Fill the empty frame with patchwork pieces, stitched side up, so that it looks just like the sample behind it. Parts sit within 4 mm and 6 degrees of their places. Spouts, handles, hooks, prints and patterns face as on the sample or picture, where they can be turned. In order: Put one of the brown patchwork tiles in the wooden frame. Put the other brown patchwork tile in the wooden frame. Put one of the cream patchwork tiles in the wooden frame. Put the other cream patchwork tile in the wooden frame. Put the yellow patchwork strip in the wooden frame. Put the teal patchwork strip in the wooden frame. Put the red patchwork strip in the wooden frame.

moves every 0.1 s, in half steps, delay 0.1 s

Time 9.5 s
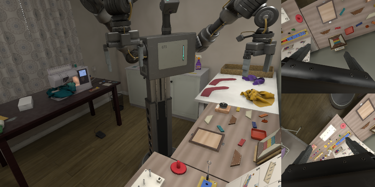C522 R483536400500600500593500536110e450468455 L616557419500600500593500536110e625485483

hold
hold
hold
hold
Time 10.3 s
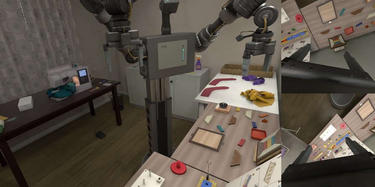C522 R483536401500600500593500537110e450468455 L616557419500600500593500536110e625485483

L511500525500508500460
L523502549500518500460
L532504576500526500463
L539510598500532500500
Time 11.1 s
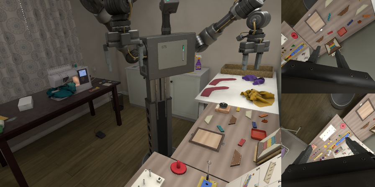C522 R483536401500600500593500537110e450468455 L629562450500600500600500501049e655480506

L540546604502536500500e577518573
L541556600502534500500e572528568
L540564596500534500500e565534560
L537574591500530500500
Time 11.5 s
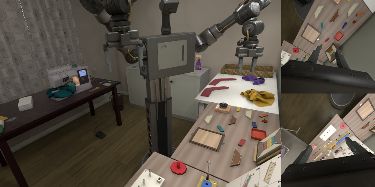C522 R483536401500600500593500537110e450468455 L637573470500600499597500476049e670485520

L534582584502528500500
L530590575502526500500
L527596567502524500500
L523602558500520500500e546584515
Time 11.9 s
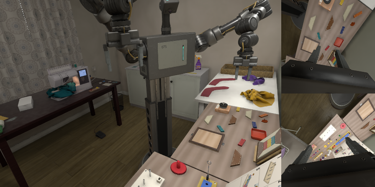C522 R483536401500600500593500537110e450468455 L643591486500600500591500459049e682497528

L522606553500518500500e542590513
L519610547500516500500e534592505
L516614542500514500500e532602504
L513616535500510500500e526604503
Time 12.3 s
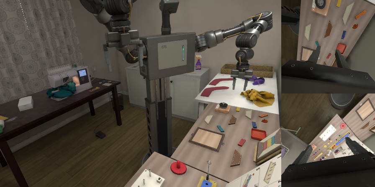C522 R483536401500600500593500537110e450467455 L647613495500600500586500448049e689516529

L511616527500508500500e520606504
L510618520500508498500e514608503
Re502500500 L507618518498506500500e507600504
L505620515498504500500e502600509
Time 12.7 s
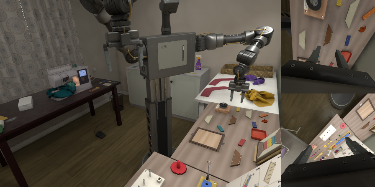C522 R483536400500600500593500537110e450468455 L649637500500600501583500444049e692537530

L504616511e495590503
L503602507500502500500e494576501
L502582502e493554496
L500556500
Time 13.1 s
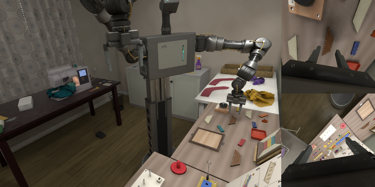C522 R483536401500600500593500537110e450468455 L650658502500600501582500442049e691552530

L498538500
L498518498
L498508500
L500502500
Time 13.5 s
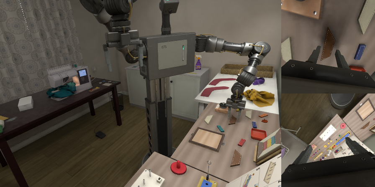C522 R483536401500600500593500537110e450468455 L650663502500600500582500442049e691556529

hold
hold
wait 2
L500512500
L500524500
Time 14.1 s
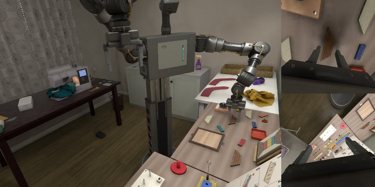C522 R483536401500600500593500537110e450468455 L650663502500600500582500442049e690556529

L500528500498502500500
L502526498
L500518500
L500510500
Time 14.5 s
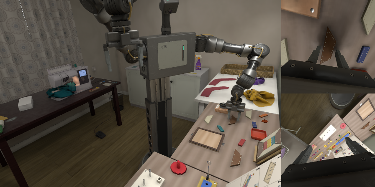C522 R483536400500600500593500537110e450468455 L650669502500600500581500442049e690560529

L498504500
L500502500
hold
L500500500500500500486
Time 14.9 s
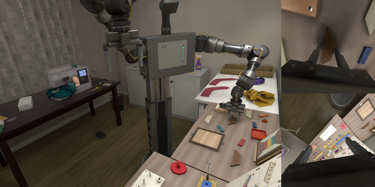C522 R483536401500600500593500537110e450468455 L650670501500600499581500442049e690560529

hold
hold
hold
hold
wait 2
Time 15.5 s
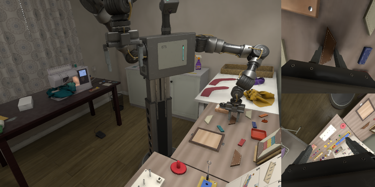C522 R483536401500600500593500537110e450468455 L650670501500600499581500442036e689560529

hold
hold
hold
L500488500
L500472500
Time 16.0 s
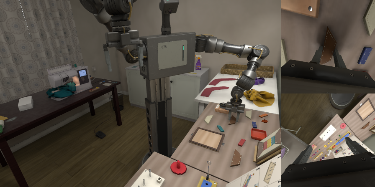C522 R483536401500600500593500537110e450468455 L650669502500600499581500442036e690560529

L498446498500502500500
L496428497502508500500e509452498
L488426487500520500500e505450487
L481438482500532500500
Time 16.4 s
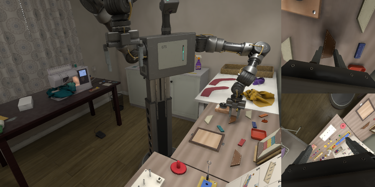C522 R483536401500600500593500537110e450468455 L649658501500600500579500439036e691552529

L476460477500540498500
L476480477502542498500
L477494475502542500500
L478498475500540500500
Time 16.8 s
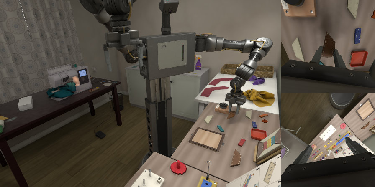C522 R483536400500600500593500537110e450468455 L645651497500600500560500420036e689549522

L477500475500540500500
L476500477500540500500
L476500477500540500500
L476500477500542500500e481498463
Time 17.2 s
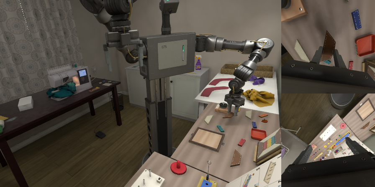C522 R483536401500600500593500537110e450468455 L640651492500600500535500406036e686549515

L476500477500542500500e481496463
L476500477500540500500e481492463
L476498477500540500500e482496468
L476500477500540500500e480498467
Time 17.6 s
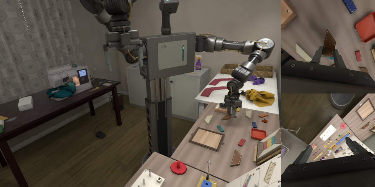C522 R483536400500600500593500537110e450467455 L635651487500600500507500400036e681548507

L476500477500540500500
L477500475500540500500
L477498475500542500500
L478500477500542500500
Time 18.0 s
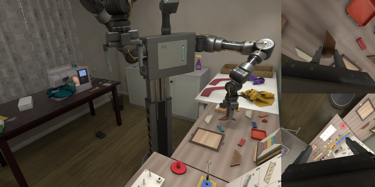C522 R483536401500600500593500537110e450468455 L631651482500600500478500402036e677548501

L476500477500540500500
L476500477500540500500
L476500477500540500500
L476500477500540500500
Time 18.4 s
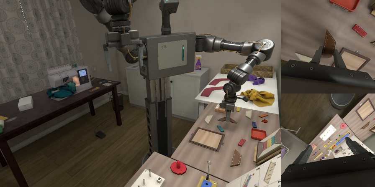C522 R483536401500600500593500537110e450468455 L626651477500600500451500413036e673548496

L478500477500540500500
L478498477500542502500e475492474
L476498477500542502500
L476500477500540500500
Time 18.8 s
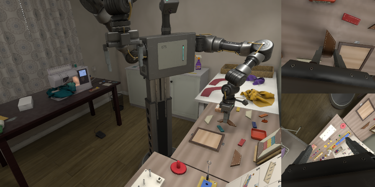C522 R483536400500600500593500537110e450468455 L621651472500600500428500430036e668547490

L476500477500540500500
L478500477500540500500
L477500475500540500500
L476500477498540500500
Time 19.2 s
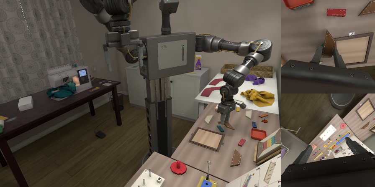C522 R483536400500600500593500537110e450468455 L617651468500600500412500453036e663547486

L476498477498542500500
L478498477500542500500
L478500475500540500500
L477500475500540500500e470490478
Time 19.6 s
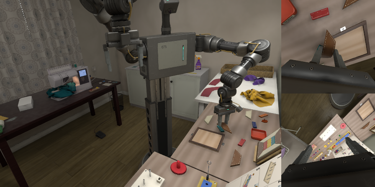C522 R483536401500600500593500537110e450468455 L612651463500600500402500480036e657546481

L476500477500540500500e468490477
L476500477500542500500e471490480
L476500477500540500500e473494482
L476498477500540500500e471490482
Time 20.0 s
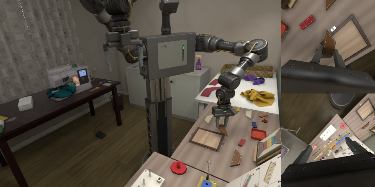C522 R483536400500600500593500537110e450468455 L607651458500600500400500509036e651544477

L476500477500540500500
L476500477500542500500
L478500477500540500500
L478500477500538502500
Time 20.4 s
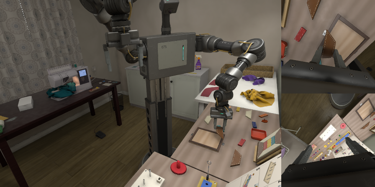C522 R483536401500600500593500537110e450468455 L602651453500600500407500537036e645543473

L481504482500534502500
L485508485500528500500
L492514490500518500500
L495520495500508500500e494522499
